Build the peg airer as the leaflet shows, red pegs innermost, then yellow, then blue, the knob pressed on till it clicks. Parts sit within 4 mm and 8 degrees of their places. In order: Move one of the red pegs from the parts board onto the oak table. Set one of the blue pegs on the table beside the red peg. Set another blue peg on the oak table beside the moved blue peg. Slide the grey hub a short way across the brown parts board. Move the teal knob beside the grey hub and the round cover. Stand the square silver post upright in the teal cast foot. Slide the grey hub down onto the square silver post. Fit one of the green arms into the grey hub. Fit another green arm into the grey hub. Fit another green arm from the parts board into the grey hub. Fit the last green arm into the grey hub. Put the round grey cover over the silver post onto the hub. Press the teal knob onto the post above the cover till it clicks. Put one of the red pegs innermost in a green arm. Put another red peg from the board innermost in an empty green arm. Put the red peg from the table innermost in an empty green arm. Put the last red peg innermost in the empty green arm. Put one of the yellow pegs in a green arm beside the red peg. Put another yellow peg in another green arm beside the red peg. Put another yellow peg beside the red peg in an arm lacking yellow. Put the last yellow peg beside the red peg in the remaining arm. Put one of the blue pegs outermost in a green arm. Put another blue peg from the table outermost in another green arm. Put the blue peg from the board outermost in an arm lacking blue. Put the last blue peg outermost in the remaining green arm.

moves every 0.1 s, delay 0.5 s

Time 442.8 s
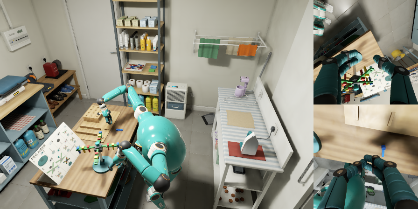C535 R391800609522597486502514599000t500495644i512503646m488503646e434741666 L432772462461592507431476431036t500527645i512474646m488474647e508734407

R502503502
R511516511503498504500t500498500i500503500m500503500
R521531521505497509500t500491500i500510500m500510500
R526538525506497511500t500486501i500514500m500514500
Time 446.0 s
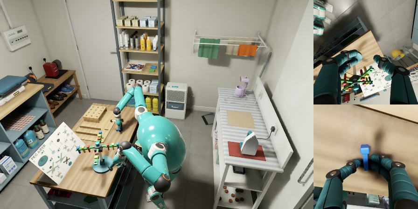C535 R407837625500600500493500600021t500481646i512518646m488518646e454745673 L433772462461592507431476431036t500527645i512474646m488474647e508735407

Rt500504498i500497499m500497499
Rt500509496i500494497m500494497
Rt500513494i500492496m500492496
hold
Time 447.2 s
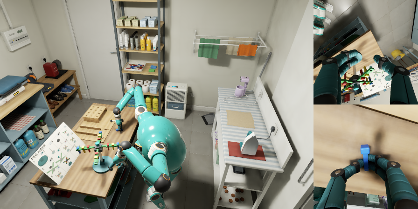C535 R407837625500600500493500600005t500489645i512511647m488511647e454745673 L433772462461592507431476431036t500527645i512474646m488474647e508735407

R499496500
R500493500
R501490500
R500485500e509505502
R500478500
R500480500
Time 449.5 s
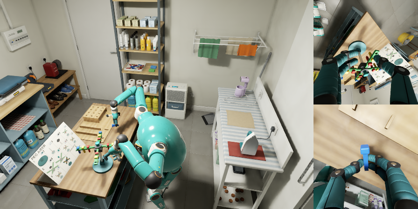C535 R401812616494599490467507594005t500489645i512511646m488511647e458747674 L423763475455588517417467454036t500527645i512473646m488474647e496730409

R487482483494485504500 L481496526499517507500
R487482482494484504500 L481495526499517506500
R487483482494484504500 L481496526499516506500
R486482482494485504500 L481495527499516507500
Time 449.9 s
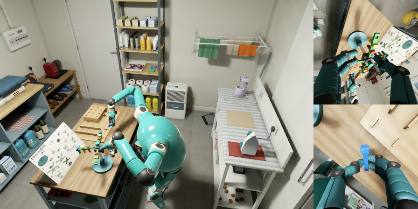C535 R395804608492598480445512583005t500489645i512511646m488511647e453747673 L415761488453584527412459476036t500527645i512473646m488474647e486727412

R486482482494485504500 L481496527499517507500
R487482482494485504500 L481496527499517506500
R487482482494485504500 L480496527499516506500e475501514
R486483483494485504500 L480495526499516507500
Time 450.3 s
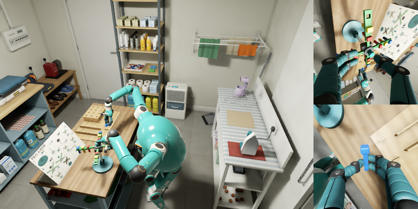C535 R389797600491595470427514566005t500489645i512511646m488511647e447745671 L407759499454580538413450500036t500527645i512473646m488474647e475725416

R487483483494485504500 L481495527499516507500
R487481482494485504500 L481495527499517506500
R486482481494484504500 L480496527499517506500
R486483482494484505500 L480496527499516507500
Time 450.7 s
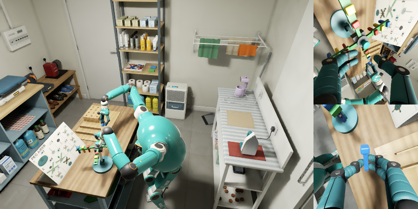C535 R383788592494592460413514547005t500489645i512511646m488511647e440742669 L398757511457577548421443522036t500527645i512473646m488474647e464726421

R486483482494485505500 L480496527499516507500
R487482482494485504500e483489485 L480495527499516506500
R487483483494486504500e483489484 L480496527499516506500
R487483483494486504500 L481496527499517507500
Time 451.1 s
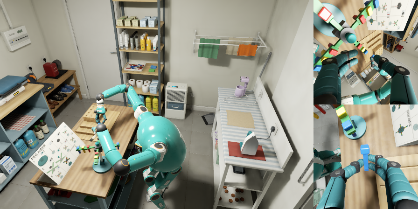C535 R378781585498588452404512525005t500489645i512511646m488511647e433739665 L390755523464574557434437541036t500527645i512473646m488474647e452728428

R488485484495487503500 L481497525499516506500
R489485485495488503500 L481495525499515506500
R493491491497492502500 L482496525499515506500
L484497523499513506500
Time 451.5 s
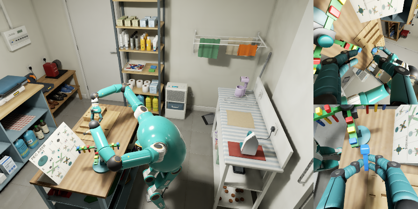C535 R372773577505583445400506501005t500489645i512511646m488511647e425735659 L382752535472572563453432556036t500527645i512473646m488474647e441731438

R500500500 L491498514500508504500
Rm500490496 L497499505
L500499499500500500500
L500500499
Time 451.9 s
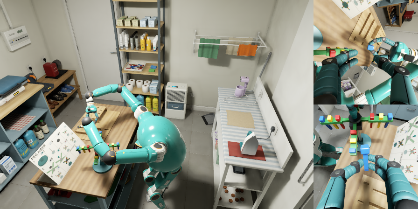C535 R367766570512580440402501482005t500489645i512511646m488511647e418732652 L374751547482571568473430566036t500527645i512473646m488474647e431735452

hold
hold
hold
hold
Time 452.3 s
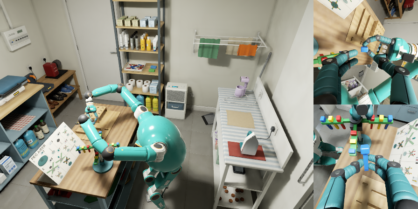C535 R367766570512579440402500481005t500489645i512511646m488511647e417732651 L371750552486570570484429568036t500527645i512473646m488474647e427736461

L499506505
L498513511500500499500
L498516513
L498515513500500499500
L498515513
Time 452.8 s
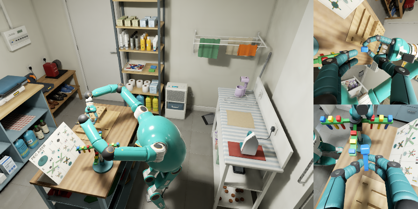C535 R367766570512579440402500481005t500489645i512511646m488511647e417732651 L371750552486571569483429569036t500527645i512473646m488474647e427736461

L498514512
L498511510
L499508508
L499505504
